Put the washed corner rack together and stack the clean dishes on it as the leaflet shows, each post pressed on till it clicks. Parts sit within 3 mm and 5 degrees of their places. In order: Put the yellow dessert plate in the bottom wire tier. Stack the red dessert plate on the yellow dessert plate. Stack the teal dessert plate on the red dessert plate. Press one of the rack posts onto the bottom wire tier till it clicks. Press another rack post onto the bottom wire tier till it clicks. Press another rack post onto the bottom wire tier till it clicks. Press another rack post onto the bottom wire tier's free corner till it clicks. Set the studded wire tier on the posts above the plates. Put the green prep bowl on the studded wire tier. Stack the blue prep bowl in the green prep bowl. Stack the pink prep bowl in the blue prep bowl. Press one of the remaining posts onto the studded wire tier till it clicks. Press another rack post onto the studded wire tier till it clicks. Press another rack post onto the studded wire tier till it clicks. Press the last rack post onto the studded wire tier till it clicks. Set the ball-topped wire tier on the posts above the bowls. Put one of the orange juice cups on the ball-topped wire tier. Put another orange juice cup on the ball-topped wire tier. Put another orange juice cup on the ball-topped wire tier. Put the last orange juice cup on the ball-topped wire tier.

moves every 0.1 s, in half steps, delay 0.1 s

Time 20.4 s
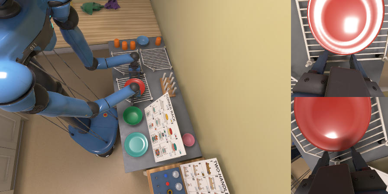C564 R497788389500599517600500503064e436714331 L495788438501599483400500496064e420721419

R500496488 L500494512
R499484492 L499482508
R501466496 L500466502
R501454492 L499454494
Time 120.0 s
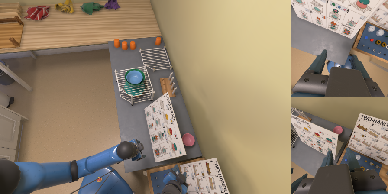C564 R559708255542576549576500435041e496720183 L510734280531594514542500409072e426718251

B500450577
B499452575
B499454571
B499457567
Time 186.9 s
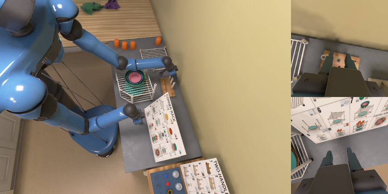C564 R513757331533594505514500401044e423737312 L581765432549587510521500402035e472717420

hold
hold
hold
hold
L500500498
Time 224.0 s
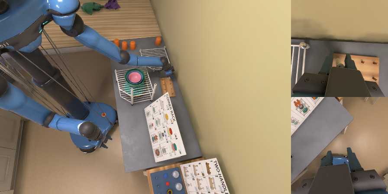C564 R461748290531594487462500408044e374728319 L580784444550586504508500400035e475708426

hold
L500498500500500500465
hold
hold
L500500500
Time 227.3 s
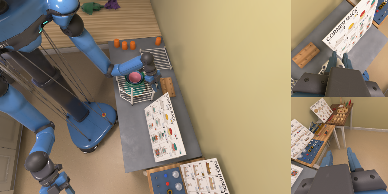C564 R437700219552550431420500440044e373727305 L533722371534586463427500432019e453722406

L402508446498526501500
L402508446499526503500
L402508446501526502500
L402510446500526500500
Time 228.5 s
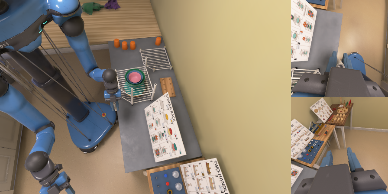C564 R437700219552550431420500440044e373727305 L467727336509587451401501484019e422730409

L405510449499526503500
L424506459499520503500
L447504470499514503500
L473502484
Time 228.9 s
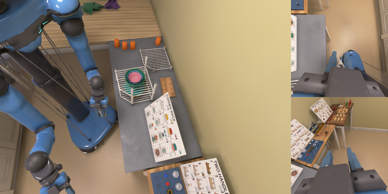C564 R437700219552550431420500440044e373727305 L447729326499587450400500502019e420730409

L492500495500502500500
hold
hold
hold
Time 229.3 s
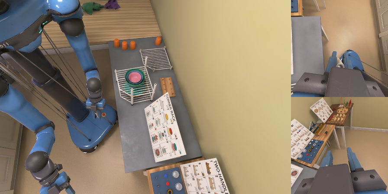C564 R438700219552550431420500440044e373727305 L444729324497587450400500505019e420730409

B497505505
B493514514
B488523524
B483530532
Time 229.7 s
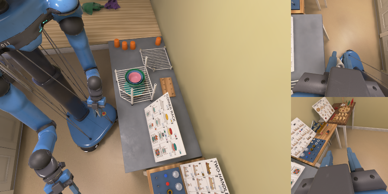C564 R442701223554551433422501438044e375727308 L445730329499587451400500502019e420730413

B480536537
B478540541
B477540542
B478537540
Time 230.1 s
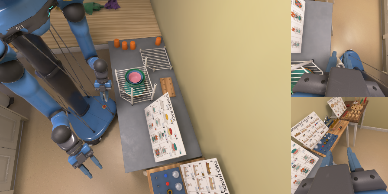C564 R462700254562550439430500429044e384727326 L452729359505587450400500490019e417730436

B481533536
B485527530
B490519521
B495511512
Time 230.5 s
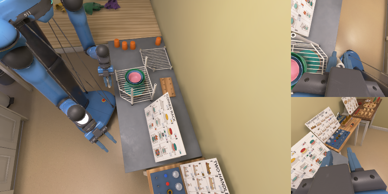C564 R474699280568550446437500422044e390727345 L454729383510586451402500480019e411730458

B498506506
B498510510
B495521520
B492531529
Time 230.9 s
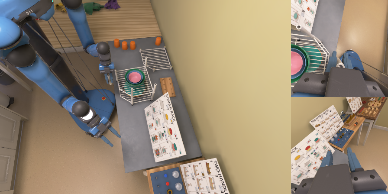C564 R479701286570550449440501420044e393727351 L456729389512587452403500477019e409730464

B490539536
B489545541
R500494510498500500500 L500498510 B489546543
R498500498 B489544542
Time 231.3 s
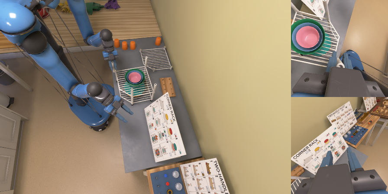C564 R495700321575550457450500413044e401727371 L460729420517587453406500466019e405730485

B490539539
B492532532
B494523523
B497514513
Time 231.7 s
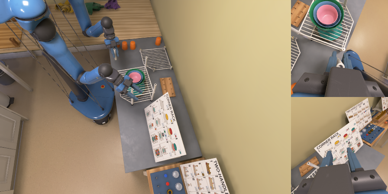C564 R506700352579550465460500408044e407727393 L460729446522586455410500456019e398730507

hold
hold
hold
hold
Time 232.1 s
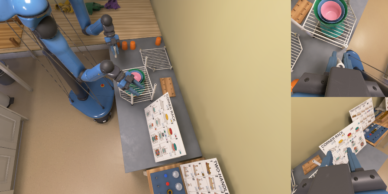C564 R507700356580550466461500408044e408727398 L460729449523587455411500454019e397730511

hold
hold
hold
hold
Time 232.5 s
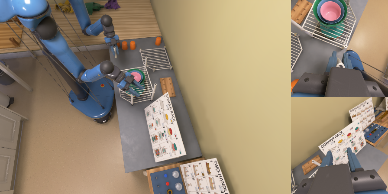C564 R507700356580550466461500408044e408727397 L460729450523587455411500454019e397730511

hold
hold
L499502484
L498504467
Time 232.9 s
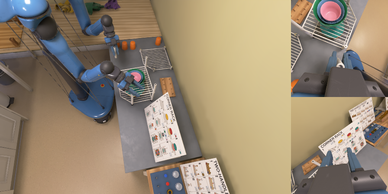C564 R507700355580550467461500408044e408727397 L460729449523587456411500454019e397730511

L498508447
L497510430
L497514430
L496520442
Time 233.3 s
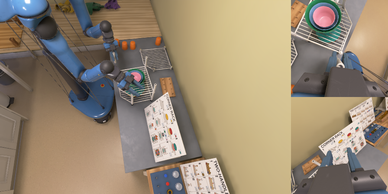C564 R507700356580550466461500408044e408727397 L460732436523587456411500454019e400729507

L498526465
L499526486
L498514498
L500504502
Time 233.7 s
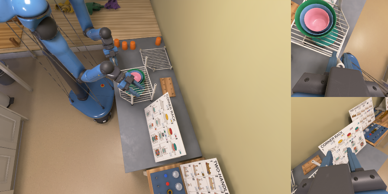C564 R507700355580550467461500408044e408727397 L459737429523587456411500454019e401729505

hold
hold
L500514502
L501530504
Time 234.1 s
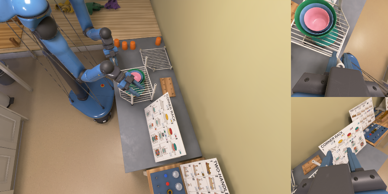C564 R507700356580550467461500408044e408727397 L459738429523587455411500454019e400729505

L502532502
L500526502
L500524502
L500522500
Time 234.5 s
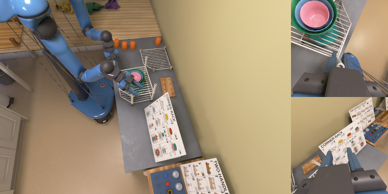C564 R507700356580550467461500408044e408727397 L460744430523587455411500454019e398729508

L500522500
L498522500
L498524500
L500534502
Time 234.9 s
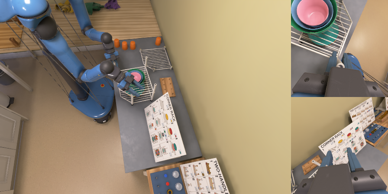C564 R507700356580550467461500408044e408727397 L460748429523586455411500454019e396729509

L500542502
L500544502
L500544502
L500540502
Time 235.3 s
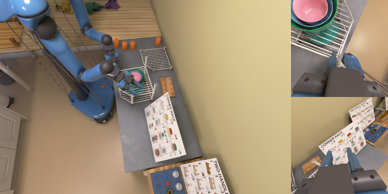C564 R507700356580550466461500408044e408727397 L459752430523586454411500454020e395730511

L500532502
hold
hold
hold
L500516502
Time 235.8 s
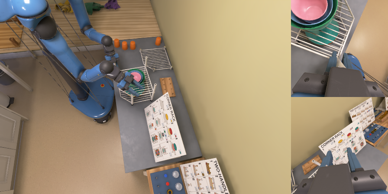C564 R507700356580550466461500408044e408727397 L460754429523586454411500454019e395730511

L500508502
L500502502
L500494502
hold
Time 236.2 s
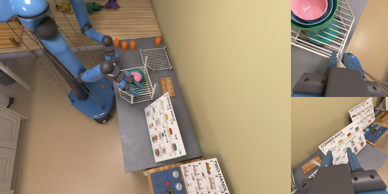C564 R507700355580550467461500408044e408727397 L459754430523586455411500454019e395730511

L500494500
hold
hold
L500498500500500498513
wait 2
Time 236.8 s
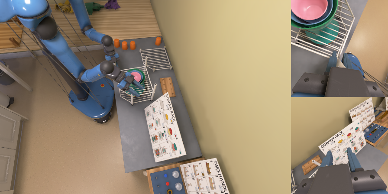C564 R507700356580550467461500408044e408727397 L460754430523587455411500454019e395730511

hold
hold
hold
L498496502
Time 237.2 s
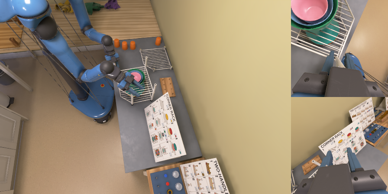C564 R507700356580550467461500408044e408727397 L460753430523586455411500454032e395730511

L500480502
L500458500
L500436498
L500424500
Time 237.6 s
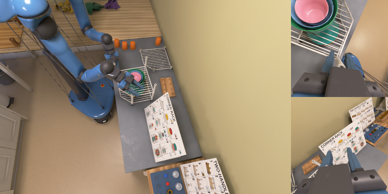C564 R507700356580550467461500408044e408727397 L460748430523586455411500454032e396730510

L500424500
L504432503
L518452513502494502500
L536472527502486502535
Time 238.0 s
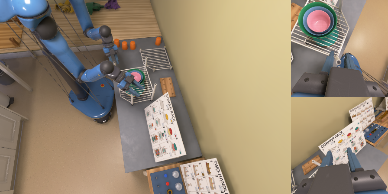C564 R507700355580550467461500408044e408727397 L460732430523586455411500454032e402729503

L559482543500478502500
L575484557500472502500
L580488564502472502500
L580498562502472500500
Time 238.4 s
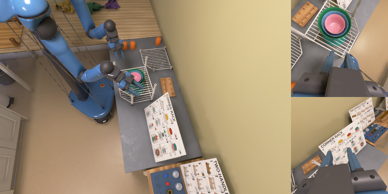C564 R507700356580550467461500408044e408727397 L472727439528587460419499441032e408727501

L573520556502470500500
L566538551502468500500
L564552550502468502500
L566558553502468502500
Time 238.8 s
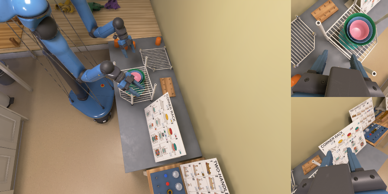C564 R507700356580550467461500408044e408727397 L489731452535588468435498424067e412727503

L567560555502468500500
L567562555502468500500
L567562555502468500500
L567560555502468500500
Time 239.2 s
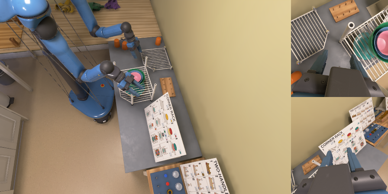C564 R507700356580550467461500408044e408727397 L504744464540589478455498411067e414727505

L566558553502470500500
L567560553502470500500
L567560553502468500500
L565560555502468502500
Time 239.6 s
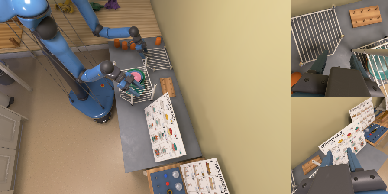C564 R507700356580550467461500408044e408727397 L519757476543590489477499403067e420725506

L565560555502468502500
L566560553502468500500
L566558553502470500500
L562556550500472500500
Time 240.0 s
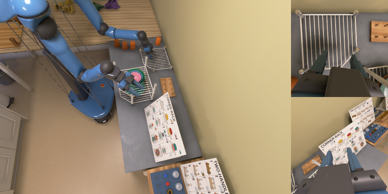C564 R507700356580550467461500408044e408727397 L534771488542591501502500400067e431721506

L548544539500476500500
L531530528502484500500
L516514513500492498500
L504504503500498498500
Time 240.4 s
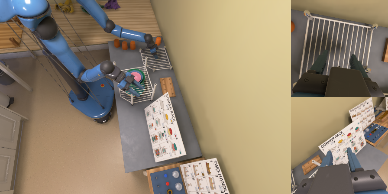C564 R508700356580550467461500408044e408727397 L545781498541591508520500402067e443714506

L498500500
hold
L500502498
L502522500
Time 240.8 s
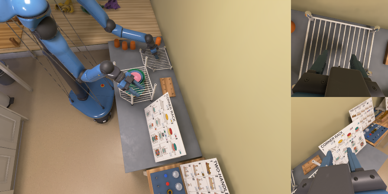C564 R507700356580550467461500408044e408727397 L545781498541591509521500402067e443713506

L504540501
L502550500
L500552500
L500544500
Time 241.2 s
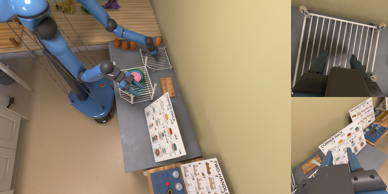C564 R507700356580550467461500408044e408727397 L546789498541591509521500402067e446711505

L500528500
L500512500
L498504500
hold
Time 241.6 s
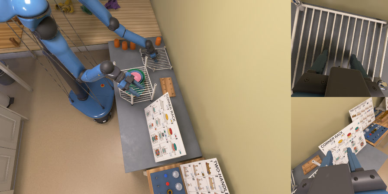C564 R507700356580550467461500408044e408727397 L546796498541591509521500402067e451708505

L498500500500500500460
L500498500500500500460
L500498500500500500460
hold
hold
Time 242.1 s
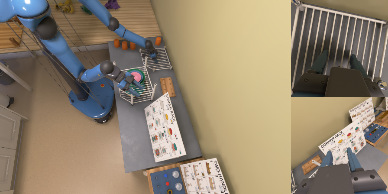C564 R507700356580550467461500408044e408727397 L546796498541591509521500402065e451708505

L500500500500500500490
L500496500500500500490
L500480500500500500490
L500458500
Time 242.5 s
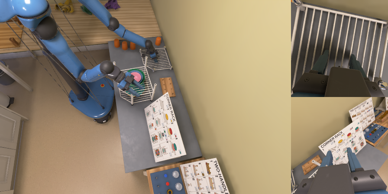C564 R507700356580550467461500408044e408727397 L546795498541591509521500402061e450708505

L497442495
L494430491
L489416482500498500500
L485404473
